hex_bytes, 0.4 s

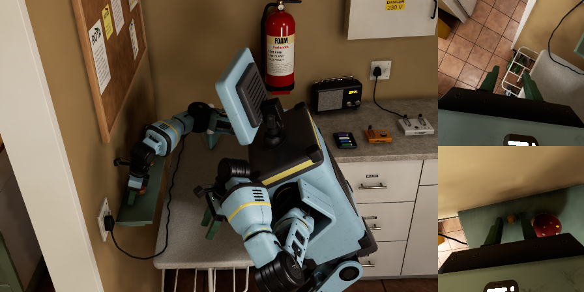R -395 1079 1411, -34 94 1, 0 -1 100, 36. L -89 932 1052, -41 90 -10, -25 0 97, 50. Base. Camera 2095, -3 52 85, 100 6 0

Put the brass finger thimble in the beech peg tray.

8047FC7FF800800800FA28008008008008008008CA800800800
